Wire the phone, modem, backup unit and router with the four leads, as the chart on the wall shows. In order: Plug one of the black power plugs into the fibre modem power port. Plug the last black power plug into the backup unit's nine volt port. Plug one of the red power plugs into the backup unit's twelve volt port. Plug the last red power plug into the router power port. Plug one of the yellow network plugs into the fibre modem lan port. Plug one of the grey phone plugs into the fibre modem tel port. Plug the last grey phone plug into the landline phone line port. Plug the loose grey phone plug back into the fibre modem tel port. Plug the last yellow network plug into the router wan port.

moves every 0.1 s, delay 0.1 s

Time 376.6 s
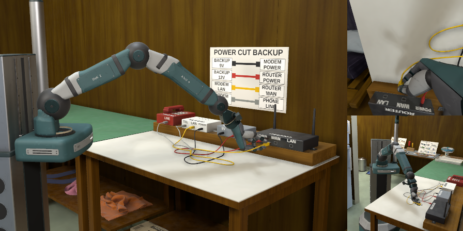C510 R587597621598520508479597508000t515536624i516558626m507545563e468511605

hold
hold
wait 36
R503501505500499501500
R506502510499498502500t501509497i502491497
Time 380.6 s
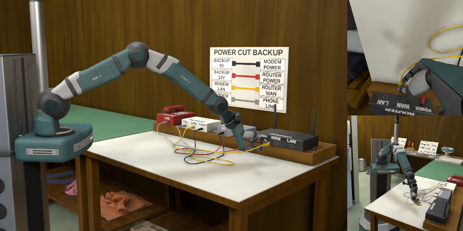C510 R587597621598521508479597508000t515536624i516558626m507545563e468512605

R510503515499498503500
R512503517499498504500
R512504517499498504500
R511503515500498503500
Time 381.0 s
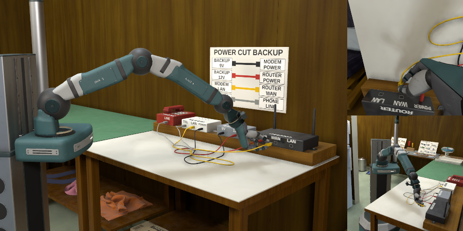C510 R592599628596526511473596506000t515537624i517558626m507545563e471519608

R509501511
R507500508500499500500
R504500504
hold
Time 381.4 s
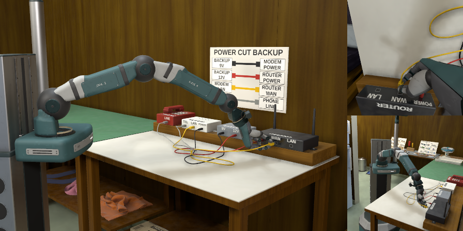C510 R595599631595527512472596506000t515537624i517558626m507545563e472523609

hold
hold
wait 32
R501500501
R501500501500500498500
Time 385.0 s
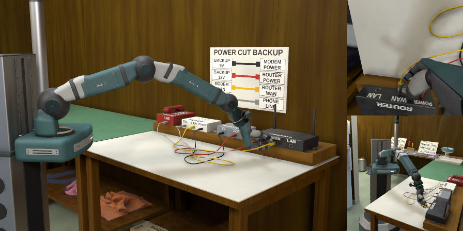C510 R595599631596527512472596506000t515537624i517558625m507545563e472524609

R502501502
R501501502501500498500
R502501502
R502500502500500499500
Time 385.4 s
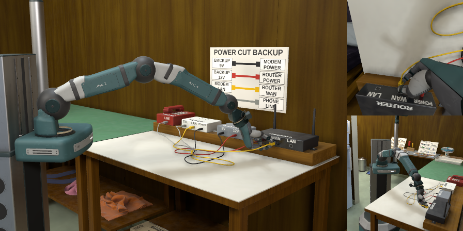C510 R595600632596524512475597507000t515537624i517558625m507545563e473524609

R502500502
R502499502
R502500502
R502500502
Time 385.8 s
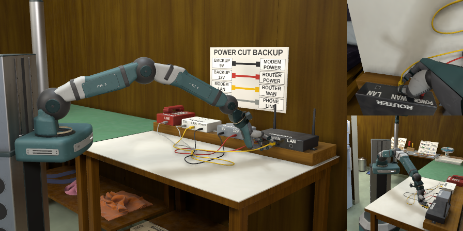C510 R596599633596524513475597507000t515537624i517558625m507545563e473525610

R502500502t501510497i501490497
Rt501512496i501488496
Rt501514496i502486495
Rt501515495i502484494
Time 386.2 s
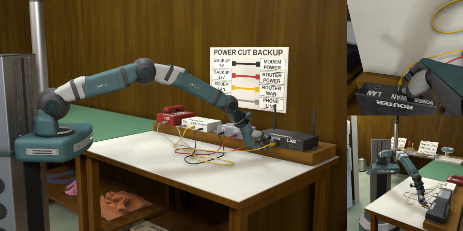C510 R596600633596524513475597507000t515537624i516558626m507545563e473525610

R502499502t502517494i503483493
Ri503482493
hold
hold
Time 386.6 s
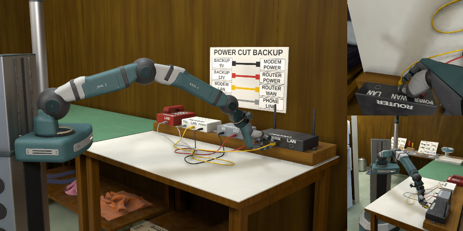C510 R596600633596524513475597507000t516538624i517558626m507545563e473525610

R502500503500499500500t502525489i503475488
R503500503t502527488i503473487
R504500503
R505500504t503527488i504472487
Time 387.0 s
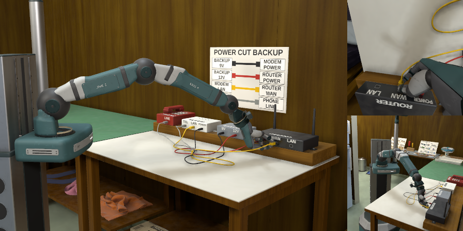C510 R597599633596524513475597506000t515538624i517558626m507545563e473526610

R506500506
R506500506i504472486
R507499506
R507499507
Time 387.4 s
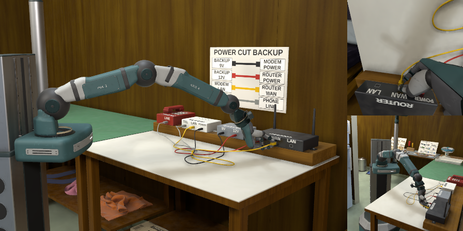C510 R597599634596524513475596507000t516539624i517558626m507545563e474528610

R507499508
R507499509
R507500508
R506500506
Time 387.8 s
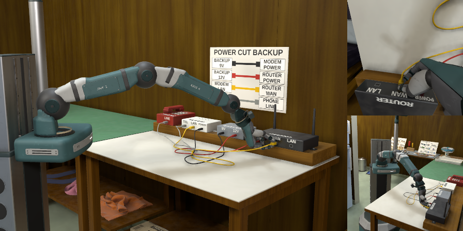C510 R598599635596525513474596507000t517539624i517559626m507545563e474530611

hold
hold
hold
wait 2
R502500503
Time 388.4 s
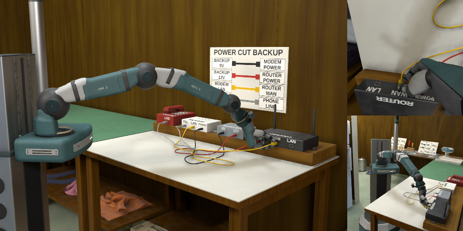C510 R599599635596525513474596507000t517539624i517559626m507545563e474530611

R500500501
R500500500t501517493i503479491m500500502
Rt499502498i500494497m500497505
Rt499490500i498505499m499497509
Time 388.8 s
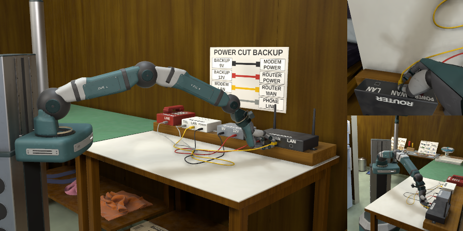C510 R598599635596524514475597506000t517538624i521559626m507545565e474529611

Rt497489501i495507500m499499508
Rt498489501i498507500m500501506
Rt499495501i497504500m500500502
Ri499501500m500500502
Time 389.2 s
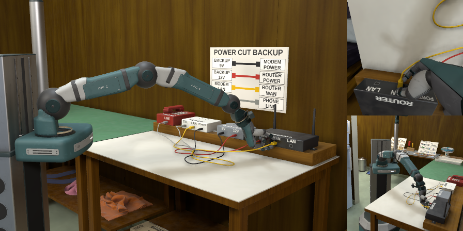C510 R598599635596524514475597506012t515528624i516566625m506543573e474529611

R499500500t500493500i500505500
R489498502t500488500i500508500
R478494504501499500500t500490500
R472479502t500496500
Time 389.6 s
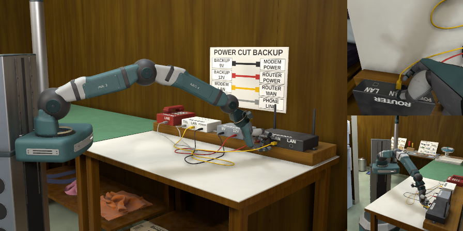C510 R594598636596524514475597507025t515519624i515573625m506543575e472523611

R471467497
R467462491t500501500
R461466486t500501500
R453477484
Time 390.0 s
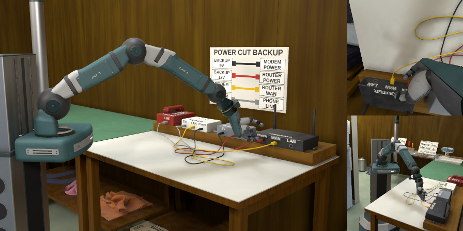C510 R580585633596523514476597507025t515519624i515574625m506543575e461502608

R448488485500500501500
R451495488
R460498490
R471500492
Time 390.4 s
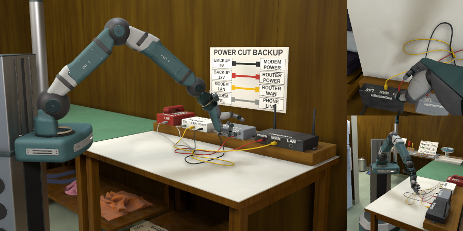C510 R560581628596523514475597507025t515519624i515574625m506543575e448488605

R480500495
R490500497
R497500499
hold
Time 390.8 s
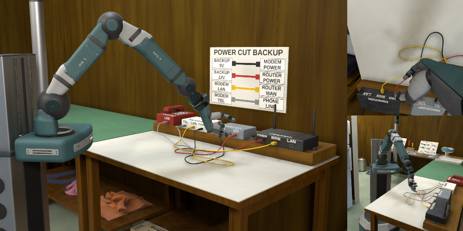C510 R555581627596524514475597507025t515519624i515574625m506543575e445485604

hold
hold
hold
hold
